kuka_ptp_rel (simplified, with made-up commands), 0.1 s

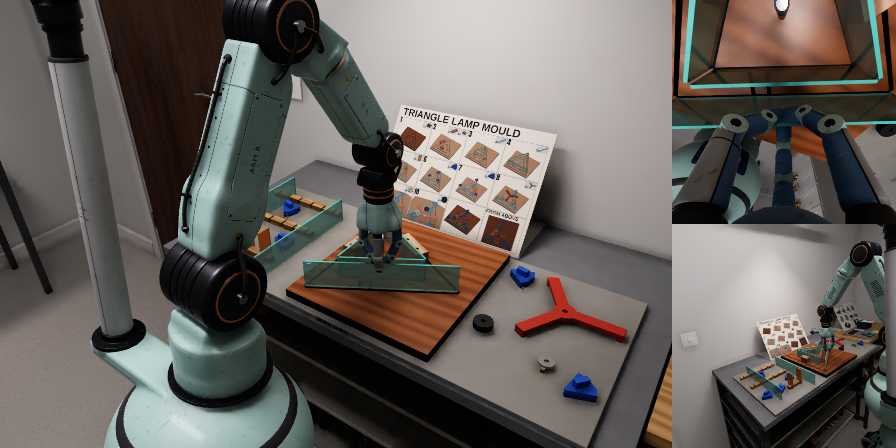R joints 5 14 125 -3 36 89, 363 -39 101, -3 -4 -100, -2 -100 4, 2, tips 0 -8 146, 7 3 146, -11 6 147. Torso joints 291. Base. Camera -403 -551 756, 66 54 -52, 61 -79 -5

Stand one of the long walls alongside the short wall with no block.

PTP_REL {A1 -0.02, A2 0.50, A3 0.22, A4 -0.07, A5 -0.74, A6 0.10}
GRIP(0.0)
